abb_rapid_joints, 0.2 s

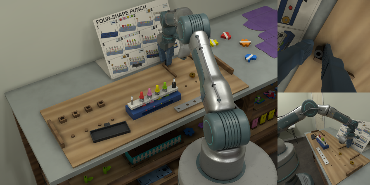R joints 28 61 58 0 61 -124, 668 -346 25, 0 0 -100, -99 -10 0, 24. Torso joints 191. Base. Camera -482 761 1174, 60 -47 -65, -64 -77 -4
MoveAbsJ [28.5,60.6,58.1,-0.1,60.8,-124.2], vmax, fine, tool0;
g_MoveTo 23.6;
Set_torso [190.7];
Set_base [0.0,0.0,0.0];

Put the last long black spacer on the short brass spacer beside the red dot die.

MoveAbsJ [28.4,60.8,58.2,-0.3,60.6,-124.0], vmax, fine, tool0;
g_MoveTo 0.0;
Set_base [0.1,0.0,0.0];
